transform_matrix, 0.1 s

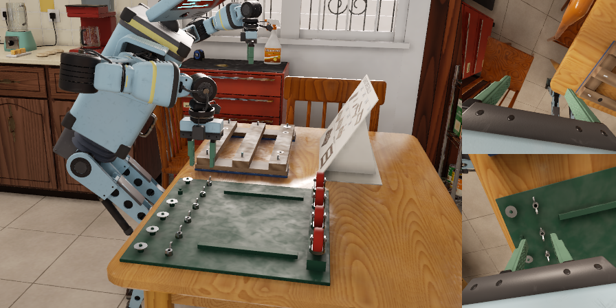R 267 -504 864, 0 0 -100, 98 -20 0, 46. L 449 377 1019, 1 0 -100, 0 -100 0, 110. Base. Camera 311 -1791 1338, 3 94 -33, 100 -2 2
right matrix: 0.204 0.979 0.004 0.267 0.979 -0.204 0.000 -0.504 0.001 0.004 -1.000 0.864; gripper: 0.046
left matrix: 1.000 0.000 0.006 0.449 0.000 -1.000 0.002 0.377 0.006 -0.002 -1.000 1.019; gripper: 0.110
base: 0.000 0.000 0.000

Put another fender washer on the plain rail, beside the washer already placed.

right matrix: 0.204 0.979 0.003 0.226 0.979 -0.204 -0.003 -0.550 -0.002 0.004 -1.000 0.860
left matrix: 1.000 0.000 0.005 0.449 0.000 -1.000 0.003 0.377 0.005 -0.003 -1.000 1.019
